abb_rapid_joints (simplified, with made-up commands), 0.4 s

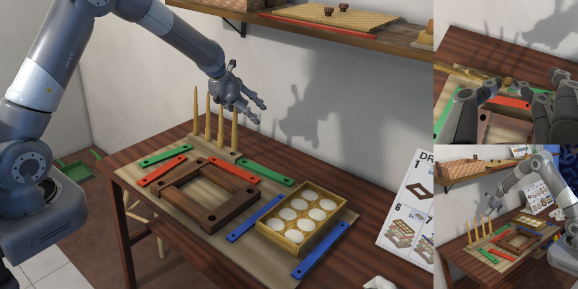R joints -3 31 -9 96 23 24 44, 784 -27 232, 56 5 -83, 18 -98 6, 9, tips 0 -18 176, 30 95 176, 0 14 178, -30 95 176. Torso joints 752. Camera -133 -742 786, 64 56 -52, 66 -75 2
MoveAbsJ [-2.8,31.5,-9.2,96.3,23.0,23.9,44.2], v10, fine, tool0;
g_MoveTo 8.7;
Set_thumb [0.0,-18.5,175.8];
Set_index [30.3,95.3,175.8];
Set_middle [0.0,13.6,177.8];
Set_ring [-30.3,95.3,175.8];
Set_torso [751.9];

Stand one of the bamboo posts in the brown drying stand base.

MoveAbsJ [-2.4,30.3,-9.5,97.1,22.7,24.6,44.0], v40, fine, tool0;
g_MoveTo 0.0;
Set_thumb [0.0,-8.9,172.1];
Set_index [30.3,94.8,176.0];
Set_middle [0.0,-1.0,172.0];
Set_ring [-30.3,94.9,176.0];
